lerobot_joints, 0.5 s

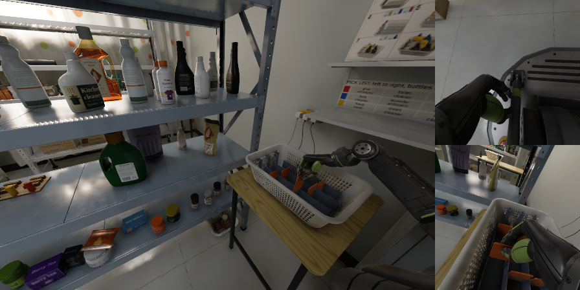R joints -47 67 68 90 102 -71 -10, 342 -580 881, 11 34 -93, 99 -12 8, 0, tips 15 40 124, 25 51 125, 7 54 125, -10 43 56, -22 42 51. L joints -35 8 -7 72 17 -25 35, 61 179 320, -30 -48 -82, -74 -43 52, 17, tips 15 -30 124, 23 -62 125, 6 -63 125, -10 -41 66, -21 -39 60. Torso joints 290. Base. Head -29 29. Camera 97 -46 1286, 77 -42 -48, -48 -88 0
{"right_j1.pos": -46.9, "right_j2.pos": 66.7, "right_j3.pos": 67.6, "right_j4.pos": 89.5, "right_j5.pos": 101.7, "right_j6.pos": -71.4, "right_j7.pos": -10.5, "right_grip.pos": 0, "right_thumb_x.pos": 14.8, "right_thumb_y.pos": 40.1, "right_thumb_z.pos": 124.5, "right_index_x.pos": 24.5, "right_index_y.pos": 51.4, "right_index_z.pos": 125.0, "right_middle_x.pos": 6.6, "right_middle_y.pos": 54.3, "right_middle_z.pos": 125.1, "right_ring_x.pos": -10.1, "right_ring_y.pos": 43.2, "right_ring_z.pos": 55.8, "right_little_x.pos": -22.3, "right_little_y.pos": 42.2, "right_little_z.pos": 51.1, "left_j1.pos": -34.8, "left_j2.pos": 7.7, "left_j3.pos": -7.3, "left_j4.pos": 72.1, "left_j5.pos": 16.8, "left_j6.pos": -24.9, "left_j7.pos": 35.0, "left_grip.pos": 18, "left_thumb_x.pos": 15.0, "left_thumb_y.pos": -30.4, "left_thumb_z.pos": 124.1, "left_index_x.pos": 23.4, "left_index_y.pos": -62.4, "left_index_z.pos": 125.5, "left_middle_x.pos": 5.8, "left_middle_y.pos": -63.1, "left_middle_z.pos": 125.2, "left_ring_x.pos": -9.7, "left_ring_y.pos": -40.7, "left_ring_z.pos": 66.2, "left_little_x.pos": -21.0, "left_little_y.pos": -38.7, "left_little_z.pos": 59.9, "t1.pos": 290.0, "forward.pos": 0.0, "left.pos": 0.0, "turn_left.pos": 0.0, "pan.pos": -28.6, "tilt.pos": 28.5}

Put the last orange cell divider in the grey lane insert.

{"right_j1.pos": -47.2, "right_j2.pos": 65.5, "right_j3.pos": 66.5, "right_j4.pos": 91.4, "right_j5.pos": 100.1, "right_j6.pos": -69.7, "right_j7.pos": -9.4, "right_grip.pos": 0, "right_thumb_x.pos": 19.3, "right_thumb_y.pos": 60.9, "right_thumb_z.pos": 116.2, "right_index_x.pos": 20.9, "right_index_y.pos": 41.9, "right_index_z.pos": 121.3, "right_middle_x.pos": 5.4, "right_middle_y.pos": 47.7, "right_middle_z.pos": 121.7, "right_ring_x.pos": -10.2, "right_ring_y.pos": 43.3, "right_ring_z.pos": 55.7, "right_little_x.pos": -21.9, "right_little_y.pos": 42.2, "right_little_z.pos": 51.2, "left_j1.pos": -34.8, "left_j2.pos": 7.7, "left_j3.pos": -7.2, "left_j4.pos": 72.1, "left_j5.pos": 16.8, "left_j6.pos": -24.9, "left_j7.pos": 35.0, "left_grip.pos": 18, "left_thumb_x.pos": 15.0, "left_thumb_y.pos": -30.5, "left_thumb_z.pos": 124.1, "left_index_x.pos": 23.4, "left_index_y.pos": -63.0, "left_index_z.pos": 125.5, "left_middle_x.pos": 5.8, "left_middle_y.pos": -63.5, "left_middle_z.pos": 125.3, "left_ring_x.pos": -9.7, "left_ring_y.pos": -40.7, "left_ring_z.pos": 65.8, "left_little_x.pos": -20.8, "left_little_y.pos": -38.6, "left_little_z.pos": 59.9, "t1.pos": 290.0, "forward.pos": 0.0, "left.pos": 0.0, "turn_left.pos": 0.0, "pan.pos": -28.6, "tilt.pos": 28.5}
